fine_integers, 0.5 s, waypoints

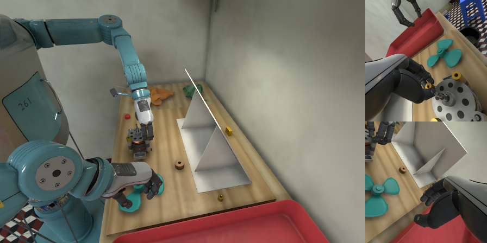R 429 -308 166, 0 0 -100, 92 39 0, 32, tips 15 23 124, 24 70 125, 6 70 126. L 451 -32 114, 0 1 -100, -26 97 1, 9, tips 16 -34 124, 24 -56 125, 7 -58 125. Base. Camera 482 -544 547, 16 79 -60, 98 -20 1
42881,-30777,16639,17330,26150,29,3162,1505,2335,12448,2391,6986,12521,615,7008,12553,45050,-3186,11370,4129,-31120,-160,859,1554,-3351,12414,2424,-5617,12502,669,-5802,12525,0,0,0

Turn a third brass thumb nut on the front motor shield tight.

42899,-30780,16624,17330,26156,29,3166,1472,2375,12424,2368,6965,12515,613,7001,12556,45159,-3297,11383,-7631,-30510,-47,0,1593,-4575,11994,2297,-5143,12331,640,-5274,12307,5,-7,-1
